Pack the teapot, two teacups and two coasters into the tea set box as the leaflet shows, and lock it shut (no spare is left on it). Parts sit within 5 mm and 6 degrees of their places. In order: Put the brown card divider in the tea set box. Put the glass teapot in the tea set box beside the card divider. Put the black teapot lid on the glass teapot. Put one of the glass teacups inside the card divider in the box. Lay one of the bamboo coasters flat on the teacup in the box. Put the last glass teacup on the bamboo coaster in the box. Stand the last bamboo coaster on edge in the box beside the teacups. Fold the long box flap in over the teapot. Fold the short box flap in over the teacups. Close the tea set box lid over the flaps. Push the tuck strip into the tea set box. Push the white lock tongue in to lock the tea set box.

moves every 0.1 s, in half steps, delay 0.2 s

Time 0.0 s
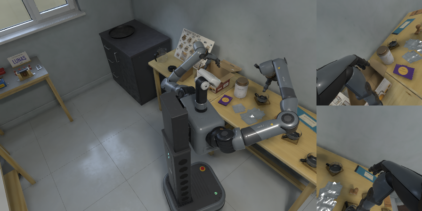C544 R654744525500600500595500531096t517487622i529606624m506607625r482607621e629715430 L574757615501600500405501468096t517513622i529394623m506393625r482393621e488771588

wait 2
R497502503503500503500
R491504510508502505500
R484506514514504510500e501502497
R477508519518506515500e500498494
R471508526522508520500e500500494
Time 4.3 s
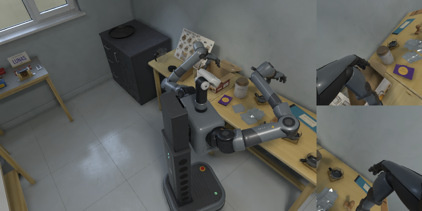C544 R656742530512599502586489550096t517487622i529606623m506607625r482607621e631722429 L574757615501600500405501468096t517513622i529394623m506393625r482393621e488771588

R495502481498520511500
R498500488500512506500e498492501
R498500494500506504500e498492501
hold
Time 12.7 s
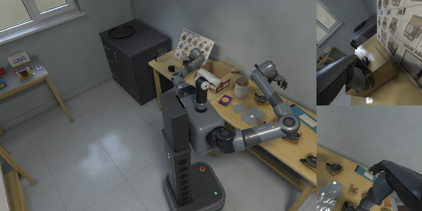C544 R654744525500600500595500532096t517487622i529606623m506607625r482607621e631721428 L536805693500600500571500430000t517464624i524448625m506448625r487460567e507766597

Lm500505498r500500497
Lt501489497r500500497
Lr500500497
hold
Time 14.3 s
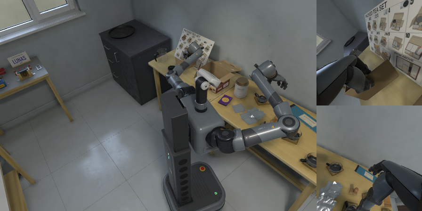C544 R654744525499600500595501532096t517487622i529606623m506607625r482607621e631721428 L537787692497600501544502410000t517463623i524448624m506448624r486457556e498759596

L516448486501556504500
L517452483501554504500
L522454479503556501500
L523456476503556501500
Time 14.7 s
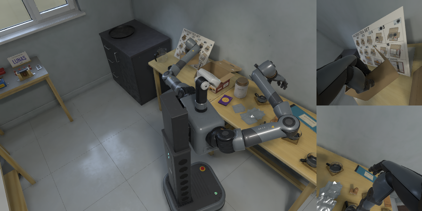C544 R654744525499600500595501532096t517487622i529606623m506607625r482607621e631721428 L541774689496600505497504400000t517463623i524448625m506448624r486457556e492759593

L526458473503556501500
L528462472503556501500
L531466469503556501500
L535470468503556501500e501490502
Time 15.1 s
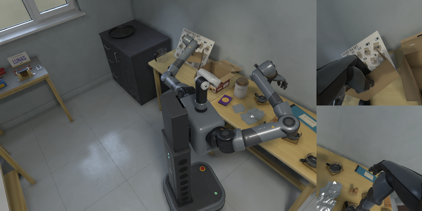C544 R654744525500600500595501532096t517487622i529606623m506607625r482607621e631721428 L545766685497600508462506408000t517463623i524448625m506448624r486457556e490759593

L534474466504556500500
L535478463504556500500
L537484463502556499500
L538488465502556499500
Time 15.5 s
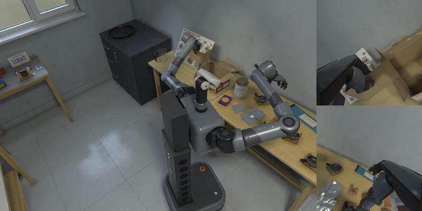C544 R654744525500600500595500532096t517487622i529606623m506607625r482607621e631721428 L554759677501599513424509436000t517463623i524448625m506448624r486457556e490758593

L538492465502556499500
L539494462503556497500
L537500463503556497500
L537504463501556497500
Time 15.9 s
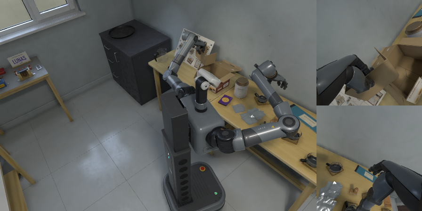C544 R654744525500600500595500532096t517487622i529606623m506607625r482607621e631721428 L561757670506599513406510468000t517463623i524448625m506448624r486457556e493757595

L538506465501556497500
L538508465501554497500
L538512465501556497500
L538514465500556496500e531480510
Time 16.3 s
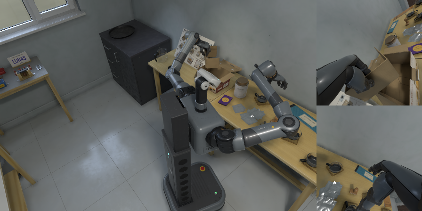C544 R654744525500600500595500532096t517487622i529606623m506607625r482607621e631721428 L571757661514598511402512515000t517463623i524448625m506448624r486457556e499755597

L536518465500556496500e539480513
L534520466500554496500
L533520469500552496500
L531520474499548496500
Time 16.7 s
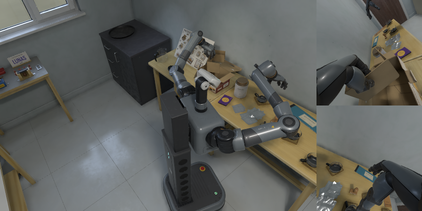C544 R654744525500600500595500532096t517487622i529606623m506607625r482607621e631721428 L578760654519598506414514549000t517463623i524448625m506448624r486457556e506751599

L523514481499534498500
L513508489499520498500e520490503
L504504494500510500500
hold
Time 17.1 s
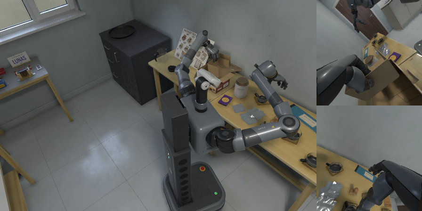C544 R654744525500600500595500532096t517487622i529606623m506607625r482607621e631721428 L586765648523597498437516576000t517463623i524448625m506448624r486457556e516751601

hold
L500500500
hold
L499498498504506500500
L499500498507512502500e503484501
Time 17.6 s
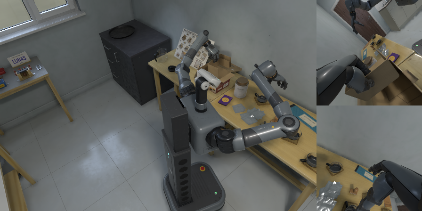C544 R654744525500600500595500532096t517487622i529606623m506607625r482607621e631721428 L586765648523597498440516578000t517463623i524448625m506448624r486457556e517749601

L502506499507510502500
L500516500504506500500
L497524499e486504497
L495526498
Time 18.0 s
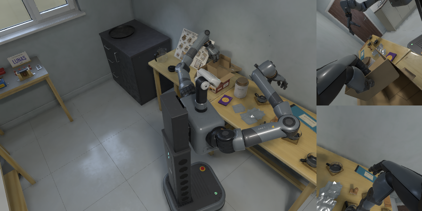C544 R654744525500600500595500532096t517487622i529606623m506607625r482607621e631721428 L586766648522598500444512582000t517463623i524448625m506448624r486457556e518747601

L491520493
L490512489499500503500
L491510493498500505500
L496512495496500506500
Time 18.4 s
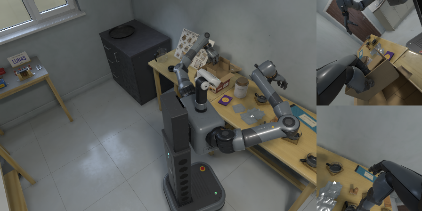C544 R654744525500600500595500532096t517487622i529606623m506607625r482607621e631721428 L585771647522598501445512583000t517463623i524448625m506448624r486457556e515749601

L502518499494500507500
L505518502494500507500
L505510502
L502502499499500503500
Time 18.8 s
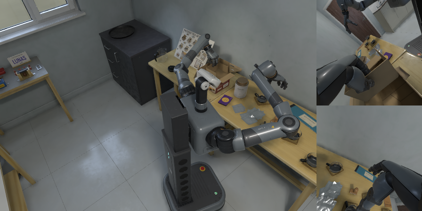C544 R654744525500600500595500532096t517487622i529606623m506607625r482607621e631721428 L584773646518598498445512582000t517463623i524448625m506449624r486457556e515750601

hold
hold
L503514503497502503500
L504530505494504507500
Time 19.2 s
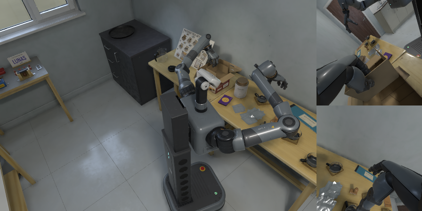C544 R654744525500600500595500532096t517487622i529606623m506607625r482607621e631721428 L584775646515599496444512582000t517463623i524448625m506449624r486457556e517750601

L506540504494504507500
L505540502493502505500
L503546501
L502552499499500503500
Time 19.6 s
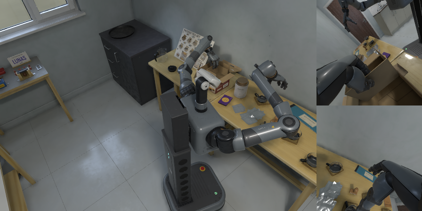C544 R654744525500600500595500532096t517487622i529606623m506607625r482607621e631721428 L585780647512599492446513583000t517463623i524448625m506449624r486457556e522752601

L502556499
L502556499
L501552497
L501544497
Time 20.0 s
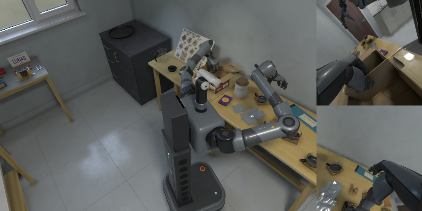C544 R654744525500600500595500532096t517487622i529606623m506607625r482607621e631721428 L586793647510599490445514583000t517463623i524448625m506449624r486457556e524756601

L502532495
L504522494
L504516494
L503514497t501492497i500505498m500503498
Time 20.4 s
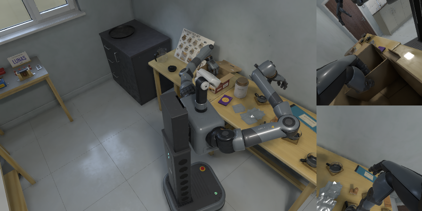C544 R654744525500600500595500532096t517487622i529606623m506607625r482607621e631721428 L586802646510599490445514583000t517463623i524448625m506449624r486457556e524760600

Lt500497499i500502499m500501499
L500502500t500501500i500499500m500499500
Lt500501500i500499500m500499500
Lt500502500i500498500m500498500
Lt500502500i500497500m500497500
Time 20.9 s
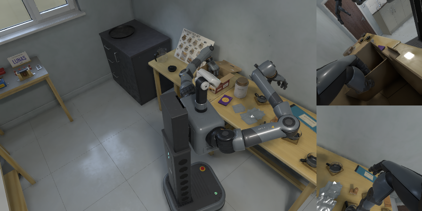C544 R654744525500600500595500532096t517487622i529606623m506607625r482607621e631721428 L587804646510599490445514583001t517464623i524447625m506447624r486457556e524761600

Lt500506500i501492500m500493500r500501502
Lt500506500i501491500m500491500r500501505
Lt500504500r500501505
Lt500500501r500501505
Lr500501505
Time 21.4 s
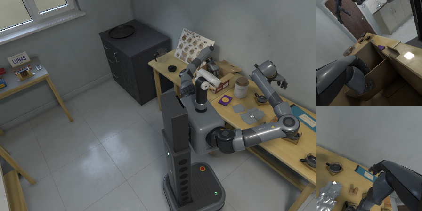C544 R654744525500600500595500532096t517487622i529606623m506607625r482607621e631721428 L587804646510599490445514583012t517469623i525440624m506441624r487458558e524761600

Lr500501504
L499496498r500501503
L499486498
L500472500r500500501e498482505
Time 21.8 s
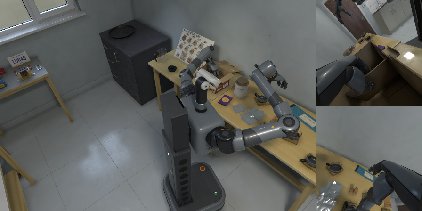C544 R654744525500600500595500532096t517487622i529606623m506607625r482607621e631721428 L587804646510599490445514583016t517469624i525437625m506437624r487459565e524761600

L500452500
L500438500
L500430500
L500430500
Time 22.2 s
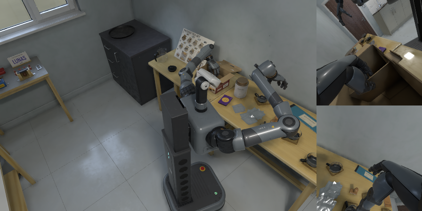C544 R654744525500600500595500532096t517487622i529606623m506607625r482607621e631721428 L587798646510599490445514583016t517469624i525437625m506437624r487460566e523758600

L500444500
L500466500e498478501
L500484500
hold
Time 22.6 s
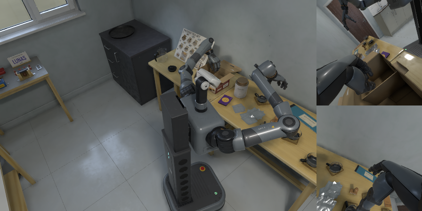C544 R654744525500600500595500532096t517487622i529606623m506607625r482607621e631721428 L587784645510599490445514583016t517469624i525437625m506437624r487460566e523753601

R500500500
hold
L500496500
L500476500
L500458500e503478501
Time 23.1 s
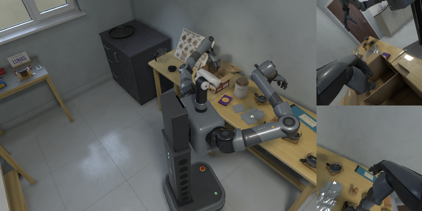C544 R654744525500600500595500532096t517487622i529606623m506607625r482607621e631721428 L587782646510599490445514583016t517469624i525437625m506437624r487460566e523751601

L499466498e501480502
Le498490501
hold
hold
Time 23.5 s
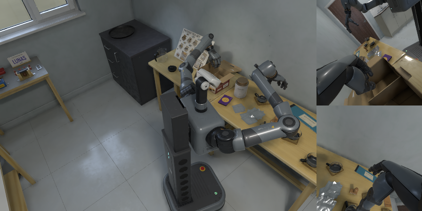C544 R654744525500600500595500532096t517487622i529606623m506607625r482607621e631721428 L587776645510599490446514583016t517469624i525437625m506437624r487460566e524748602

L500500500
B498500506
B494500515
B489500528
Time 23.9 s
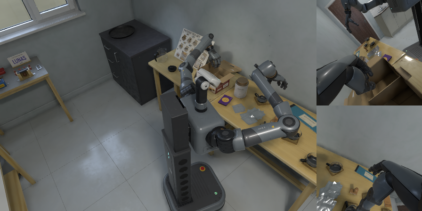C544 R654744525500600500595500532096t517487622i529606623m506607625r482607621e631721428 L587776646510599490446514583016t517469624i525437625m506437624r487460566e523748602

L492500503 B485499539
R492496503 B481499550
B478499557
L497498499 B474499563
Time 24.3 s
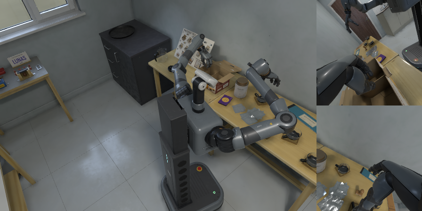C544 R644744534499600500592501540096t517487622i529606623m506607625r482607621e630721435 L566776649511599491438514578016t517469624i525437625m506437624r487460566e510748600

B472498569
R499500498 B470498576
R496498500 L496498500 B469498578
R498500501 B468498579
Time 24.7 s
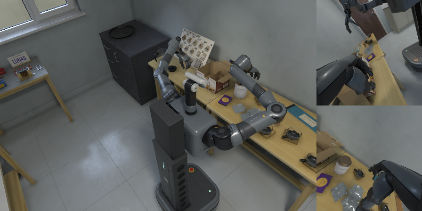C544 R619744553499600500582501557096t517487622i529606623m506607625r482607621e624721451 L519776649512599493424514564016t517469624i525437625m506437624r487460566e476748591

B469497579
R501500497502498499500 L501498497 B469497579
B470497574
R501498497500500500500 B472498567
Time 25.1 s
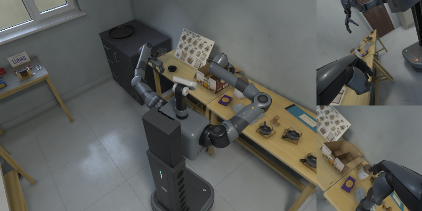C544 R583744568500600500566500575096t517487622i529606623m506607625r482607621e613721470 L464776638514599497411514544016t517469624i525437625m506437624r487460566e437748571

L504498499 B474498561
L506498500 B477498555
B481499547
L503500501 B485499537
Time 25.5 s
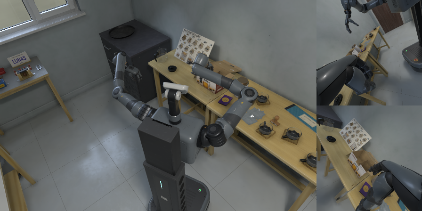C544 R551744573500600500549500587096t517487622i529606623m506607625r482607621e600721484 L420776617514599500404514525016t517469624i525437625m506437624r487460566e406748545

R504502500 B489499527
L505500502 B493499517
R506502500 L507500502 B498499508
R504500500 L505500502 B505499507
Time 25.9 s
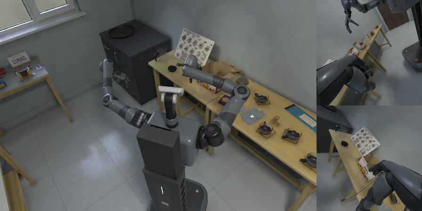C544 R535744573500600500540500592096t517487622i529606623m506607625r482607621e592721491 L400776604514599501402514515016t517469624i525437625m506437624r487460566e391748529

B513499514
B522500526
R498502505 L499504503 B531501538
R496502506 L496502501 B538501547
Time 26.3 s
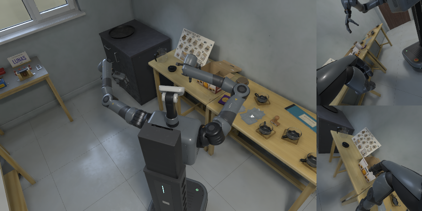C544 R534743576500600500538500593096t517487622i529606623m506607625r482607621e591721494 L399776605514599502402514513016t517469624i525437625m506437624r487460566e390748529

L496502501 B545502552
B552503559
R501502502 B558504565
L496502501 B563504569
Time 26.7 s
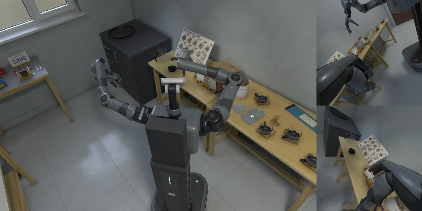C544 R521743598500600500526500597096t517487622i529606623m506607625r482607621e590721521 L383776608514599503401514500016t517469624i525437625m506437624r487460566e386748531

B566505572
R496500501 B569506575
B570506575
B571506573
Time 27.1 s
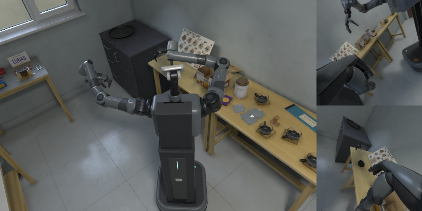C544 R501744624500600500508500600096t517487622i529606623m506607625r482607621e580721564 L363776610513599505402514483016t517469624i525437625m506437624r487460566e378748535

B570506571
B568506570
B565505565
B561504560
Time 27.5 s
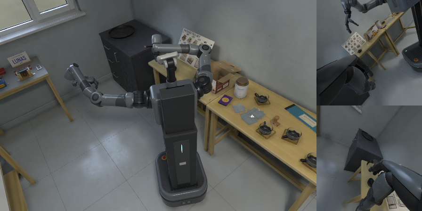C544 R463744654500600500483500598096t517487622i529606623m506607625r482607621e558721611 L333776606511599508410514459016t517469624i525437625m506437624r487460566e368748537

R501498497 B556504555
L502498499 B551504551
R503498497 L502498499 B544503544
B536502534
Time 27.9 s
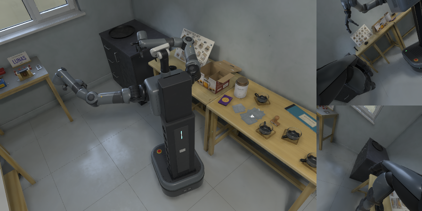C544 R431744671500600500465500594096t517487622i529606623m506607625r482607621e531721647 L313776599509599510419514443016t517469624i525437625m506437624r487460566e360748538

B528502526
L504496499 B520502519
R506498498 L504496499 B512501510
L503498501
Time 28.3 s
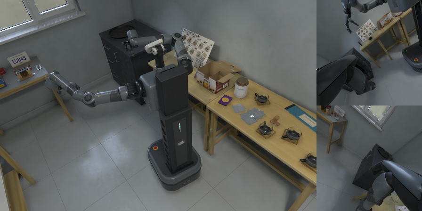C544 R413744677500600500456501590096t517487622i529606623m506607625r482607621e512721666 L302777594509599511425514435016t517469624i525437625m506437624r487460566e354748537

hold
hold
R502498499 L501498497
hold
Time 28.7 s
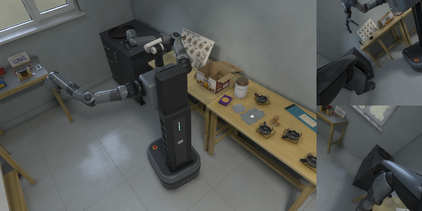C544 R411744679500600500455500589096t517487622i529606623m506607625r482607621e509721669 L301776595508599511426514434016t517469624i525437625m506437624r487460566e353748539

hold
hold
hold
hold
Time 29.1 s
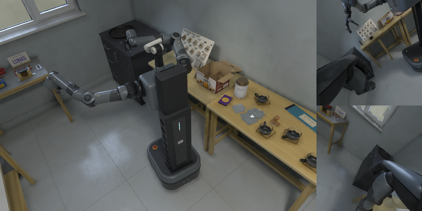C544 R410744678500600500454500589096t517487622i529606623m506607625r482607621e509721669 L300776594508599511426514434016t517469624i525437625m506437624r487460566e353748538

hold
B500500500
Rr500495501
Rr502473499
Rr505441478
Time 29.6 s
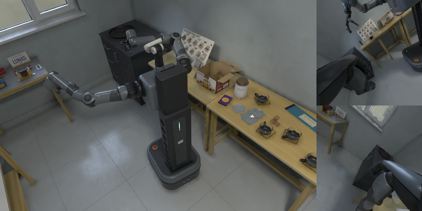C544 R410744678500600500454500589096t517487622i529606623m506607625r482607621e509721669 L300776594508599512426514434016t517469624i525437625m506437624r487460566e353748538

Rr504441453
Rr502464448
hold
hold
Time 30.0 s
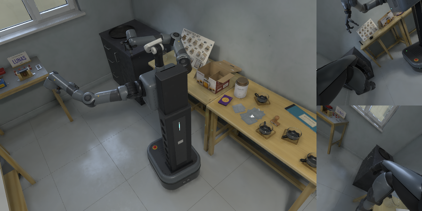C544 R410744678500600500454500589096t517487622i529606623m506607625r487550601e509721669 L300776594508599512426514434016t517469624i525437625m506437624r487460566e353748538

hold
R508506510t500504501i500496501m500496500
R517512522500498500500t500510502i499491501m500490500
R529524543500496500500t500513502i499489501m500488500
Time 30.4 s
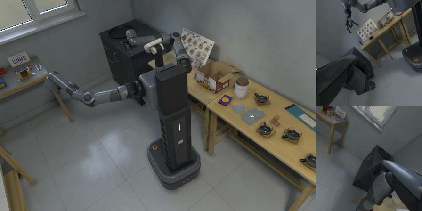C544 R410744678500600500454500589096t517487622i529606624m506607625r487540567e509721669 L300776594508599512426514434016t517469624i525437625m506437624r487460566e353748538

R541534559500494500500t500512501i499488500m500488500
R552542572500492500500t500508500i499488500m500488500
R558546581500492500500i499489500m500488500
R558546583500492500500i499488500m500488500e565524502
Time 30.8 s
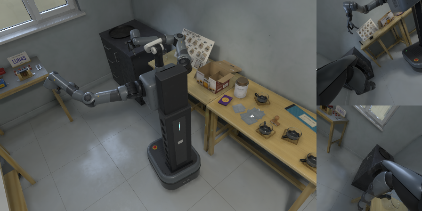C544 R417750689500600500451500587076t517500624i528592625m506593625r487540567e516725671 L300776594508599512426514434016t517469624i525437625m506437624r487460566e353748538

R558548583500492500500t500502498i500495500m500494500e563522498
R559548585500492500500t500508499i500495500m500495500e556526496
R559548585500492500500t500511500m500496500e549524495
R558548583500492500500t500503500i500497500m500497500e542518493
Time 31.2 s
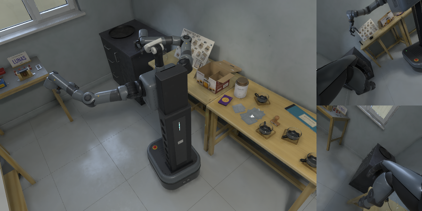C544 R430760707500600500446500584060t517504624i527580625m506581625r487540567e530731672 L300776594508599512426514434016t517469624i525437625m506437624r487460566e353748538

R558548583500492500500t500514499i499491499m500491498r500500498
R558546583501492502500t500503500i500499500m500499500r500500499
R559546585501494502500t500510499i500496499m500496499r500500499
R559548585500494500500t500498500i500504500m500504501r500500501
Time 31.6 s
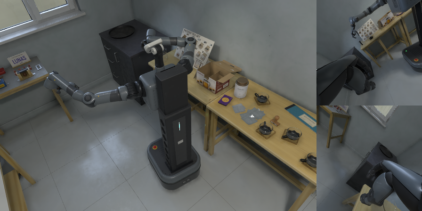C544 R441769723501600500441501581047t517513624i526576625m506576624r487540567e539735671 L301776594508599511426514434016t517469624i525437625m506437624r487460566e353748538

R557548584500492500500
R551544575500492500500
R546540566500494500500
R533528548503496501500e493506505
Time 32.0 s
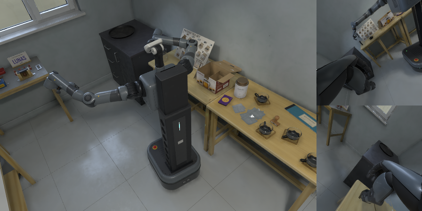C544 R454780741500600499437501577042t517518623i526576624m506576624r487540566e543740670 L301776594508599512426514434016t517469624i525437625m506437624r487460566e353748538

R519516529503498501500
R511504513
R503502501
hold
